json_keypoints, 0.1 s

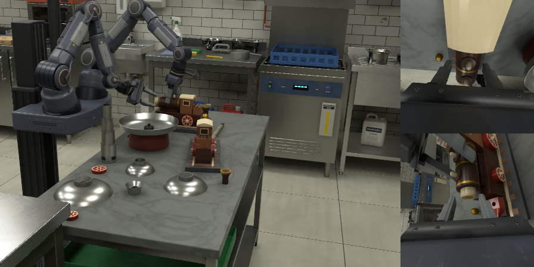R 384 134 909, 71 53 -46, -2 -64 -77, 46. L 466 137 920, -26 0 -97, -3 -100 0, 64. Base. Camera 1037 -1878 1441, -19 93 -31, 98 21 3
{"right": {"points": [297.9, 70.5, 964.2, 384.2, 155.1, 934.1, 382.9, 112.3, 883.3]}, "left": {"points": [497.3, 136.5, 1035.7, 465.4, 95.1, 919.9, 467.5, 178.9, 919.7]}, "base": [0.0, 0.0, 0.000]}

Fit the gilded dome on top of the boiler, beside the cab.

{"right": {"points": [300.8, 38.1, 987.7, 383.1, 122.9, 948.4, 378.8, 78.3, 899.4]}, "left": {"points": [496.4, 138.0, 1071.9, 464.4, 104.7, 956.1, 466.2, 172.5, 956.0]}}
